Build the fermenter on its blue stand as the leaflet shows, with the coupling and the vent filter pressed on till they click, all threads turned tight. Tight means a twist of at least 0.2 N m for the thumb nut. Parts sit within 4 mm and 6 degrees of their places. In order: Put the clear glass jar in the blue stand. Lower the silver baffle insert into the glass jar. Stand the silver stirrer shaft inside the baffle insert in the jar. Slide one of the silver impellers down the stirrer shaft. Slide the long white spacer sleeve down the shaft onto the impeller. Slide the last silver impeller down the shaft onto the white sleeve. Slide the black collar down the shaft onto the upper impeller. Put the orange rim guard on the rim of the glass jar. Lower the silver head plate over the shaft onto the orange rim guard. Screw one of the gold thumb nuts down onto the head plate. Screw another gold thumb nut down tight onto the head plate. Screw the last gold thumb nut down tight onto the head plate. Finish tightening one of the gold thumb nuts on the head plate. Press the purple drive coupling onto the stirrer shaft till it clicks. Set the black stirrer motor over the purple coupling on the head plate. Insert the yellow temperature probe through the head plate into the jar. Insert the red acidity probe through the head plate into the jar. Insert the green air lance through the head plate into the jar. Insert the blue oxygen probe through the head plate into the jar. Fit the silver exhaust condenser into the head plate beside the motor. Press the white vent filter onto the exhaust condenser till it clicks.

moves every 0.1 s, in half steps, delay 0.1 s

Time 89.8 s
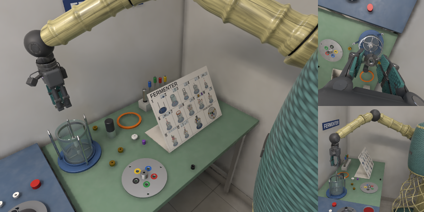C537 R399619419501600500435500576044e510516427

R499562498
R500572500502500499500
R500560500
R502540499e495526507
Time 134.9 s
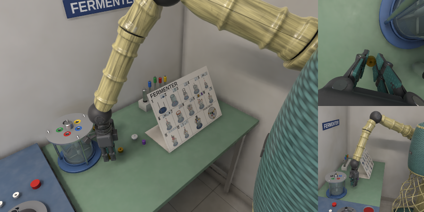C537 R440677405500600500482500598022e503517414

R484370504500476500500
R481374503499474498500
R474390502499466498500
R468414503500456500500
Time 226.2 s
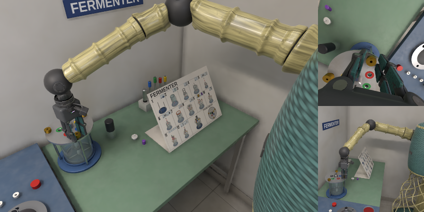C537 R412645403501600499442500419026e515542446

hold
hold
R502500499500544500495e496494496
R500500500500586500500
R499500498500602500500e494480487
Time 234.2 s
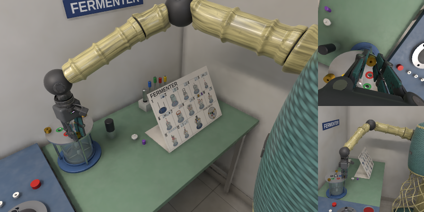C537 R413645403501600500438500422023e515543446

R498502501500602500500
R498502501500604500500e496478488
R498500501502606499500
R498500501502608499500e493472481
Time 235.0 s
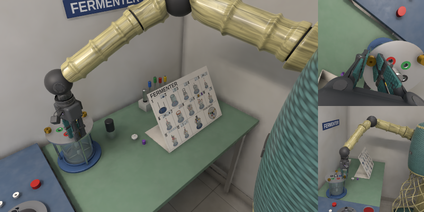C537 R413646403501600499421501561023e513533440

R496500500501610502500e491468473
R496500500503610501500
R496500500503610501500e487468466
R496498500501610502500
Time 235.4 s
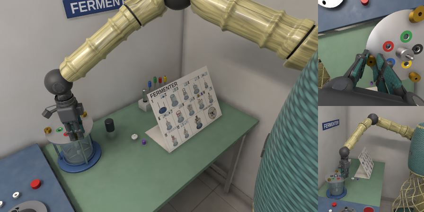C537 R413646403501600499490501599023e511526434

R494498501501610502500
R494498501503610501500e487466457
R494498501503610501500
R495498503503610501500
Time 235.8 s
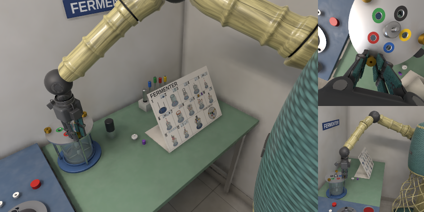C537 R413646403501600499565500576023e508520426

R495498503503610501500e486470449
R495498503503610501500
R495498503503608501500
R495496503503610501500e485472438
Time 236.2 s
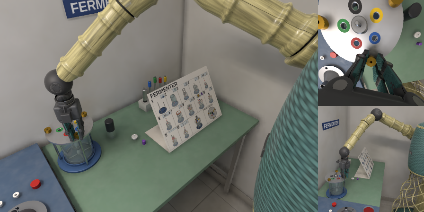C537 R413646403501600498600499505022e506514417

R496496500503610501500
R496496502502610499500
R496496502502610499500e486482436
R496496502502610499500
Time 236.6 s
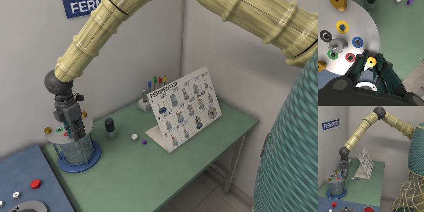C537 R413646403501600498573498432023e502509404

R496496502503592501500
R496496500503568501515e493492459
R496496500503540501500
R499498503502516499500
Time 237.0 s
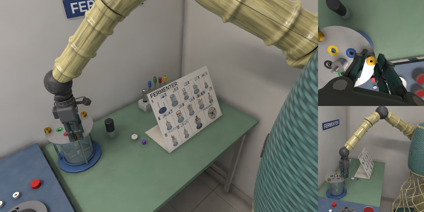C537 R412646403501600499521499402037e500507394

hold
R499500498500498500500
R501500497500464500500
R502500499500420500500
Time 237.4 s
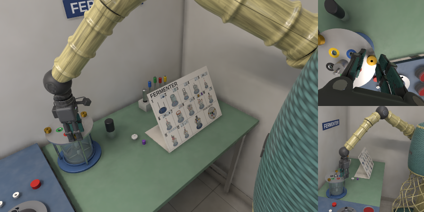C537 R412646403501600499522499402038e500507392

R501500502500398500500e514510558
R501500502500392500500
R500500500500392500500
R500500500498392501500e516518563
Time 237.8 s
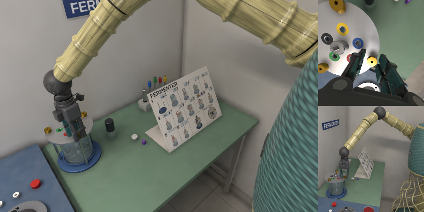C537 R413646403501600500576499435038e502508403

R500500500498392501500
R501500502500392500500e515526562
R502500499500392500500
R501500497500392500500
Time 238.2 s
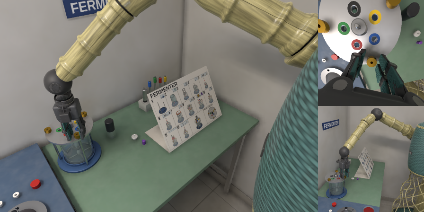C537 R413646403501600500598500521038e505513415

R499500498500392500500e514532549
R500502500499392498500
R501502502500392500500
R500500500500392500500e513532540
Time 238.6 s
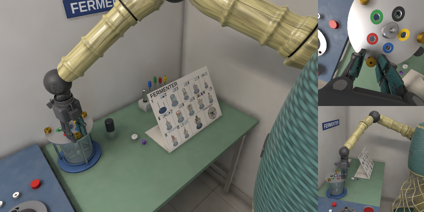C537 R412646403501600499552500585038e508519426

R501498497500392500500
R500502500500392500500
R500500500500392500500e510534533
R502502499499392498500
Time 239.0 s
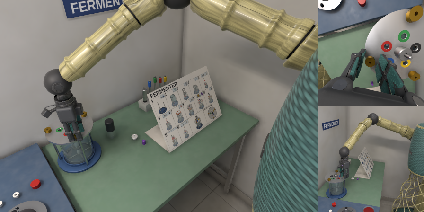C537 R412645403501600500483500599038e511526433

R500500500500392500500
R499500498498390501500e509534527
R499500498500392500500
R503502501500394500500e509530522
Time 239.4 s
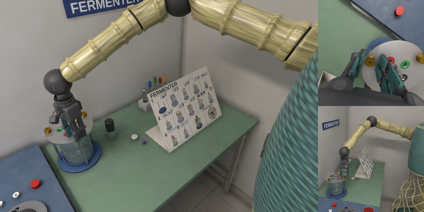C537 R412645403501600499412501547038e513533440

R500500500500394500500
R500500500500396500500e506528517
R499500498500398500500
R502500499500396500500e505526515
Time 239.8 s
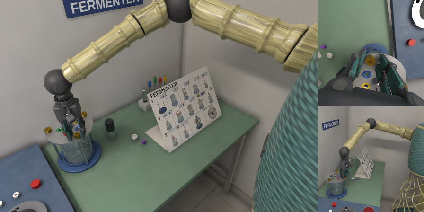C537 R412646403501600500404500471038e514539444

R502500499500410500500
R500500500499430498500
R499500498500456500500
R499500498500482500500
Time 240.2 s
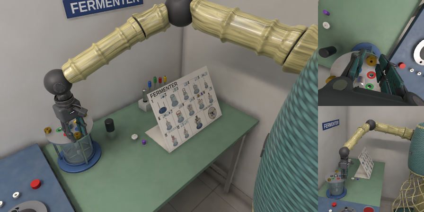C537 R412646403501600500438500421038e515543446

hold
R500500500500500500481
hold
hold
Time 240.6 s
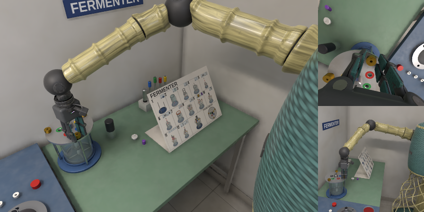C537 R412646403501600500442500419026e515543446

hold
hold
R500498500500500500495
hold
hold
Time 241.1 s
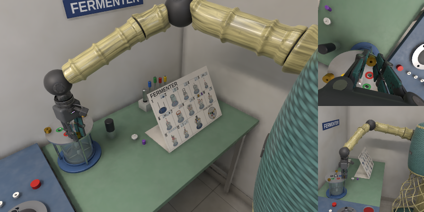C537 R413646403501600500442500419023e515543446

R500498500500544500500e499496498
R500498500500586500500
R498498501500602500500e495482489
R498498501501604502500
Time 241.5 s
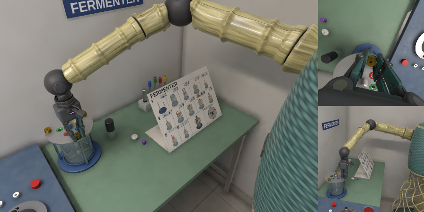C537 R413646403501600499420500440023e515541445

R498498501503606501500e495476487
R497498499502608499500
R497498499500608500500
R497498499500608500500e492470479
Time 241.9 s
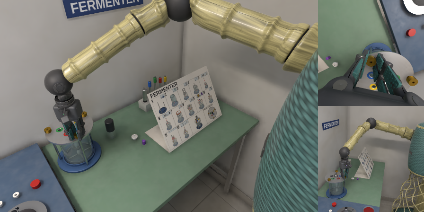C537 R413646403501600499401501515023e514537442

R496498500502610499500
R496498500502610499500e492470475
R496498500503608501500
R496496500501608502500e491468473
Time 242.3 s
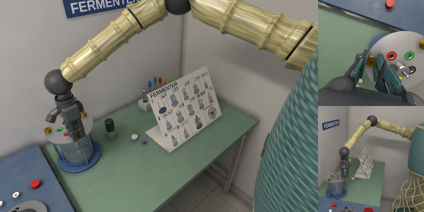C537 R413646403501600499442502582023e512530438

R496496500501608502500
R496496500503608501500e490468467
R494496501503610501500
R494496501501610502500
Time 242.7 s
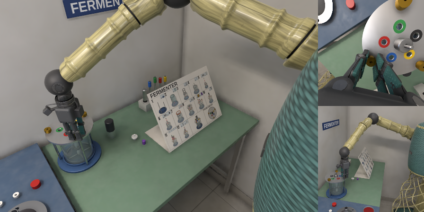C537 R413646403501600499519501598023e510524431

R495496503501610502500e486464455
R495496503503608501500
R495496503503608501500e486468451
R495494503503610501500
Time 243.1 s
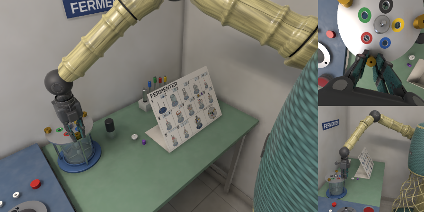C537 R413646403501600498578500562022e507517422

R495494503503610501500
R496494502503608501500e485472443
R496494502503608501500
R496494502503610501500
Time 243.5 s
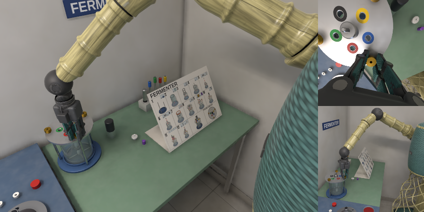C537 R413646403501600499597499476022e504512412

R496494502502608499500e484482437
R496494500502606499500
R496494502502590499500e488488445
R496494502503568501515
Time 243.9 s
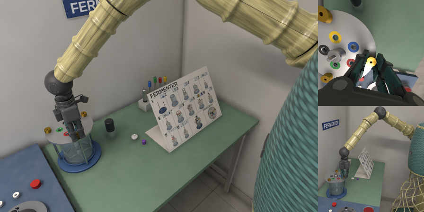C537 R413646403501600498550498414022e501508399

R496492502503540501500
R498494501
hold
R500502500500498500500
